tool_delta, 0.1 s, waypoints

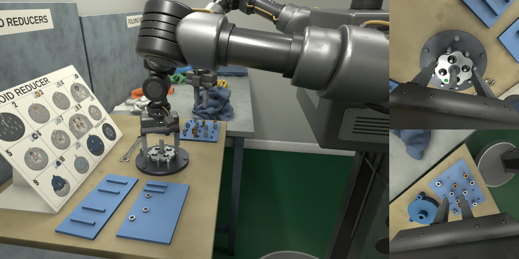R 25 349 966, 0 100 0, 86 0 -51, 25. L -105 418 723, 0 100 0, -97 0 -23, 85. Base. Camera 1306, 0 43 90, 100 0 0

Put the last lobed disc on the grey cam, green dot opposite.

R477506500500500501500 L500500499500500500510 B500500500
